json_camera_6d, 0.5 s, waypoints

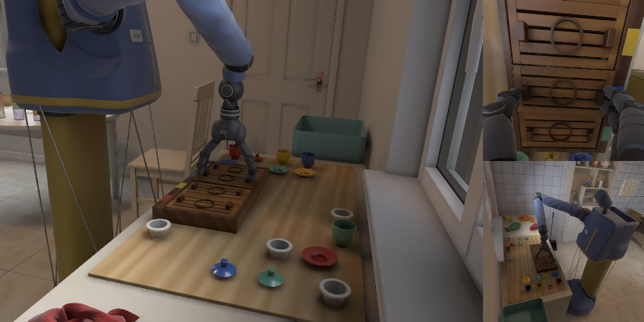R -47 34 1218, -6 94 33, -96 -14 22, 148, tips 0 -87 177, 15 83 179, -15 83 179. Base. Camera 475, 4 -95 -30
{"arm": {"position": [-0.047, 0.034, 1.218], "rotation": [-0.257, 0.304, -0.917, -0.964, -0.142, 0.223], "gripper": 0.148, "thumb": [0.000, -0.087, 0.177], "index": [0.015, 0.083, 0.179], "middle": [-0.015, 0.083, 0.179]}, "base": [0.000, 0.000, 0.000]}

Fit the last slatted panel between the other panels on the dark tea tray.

{"arm": {"position": [-0.050, 0.039, 1.219], "rotation": [-0.257, 0.305, -0.917, -0.966, -0.118, 0.232], "gripper": 0.152, "thumb": [0.000, -0.090, 0.177], "index": [0.015, 0.086, 0.178], "middle": [-0.015, 0.086, 0.179]}, "base": [0.000, 0.000, 0.000]}
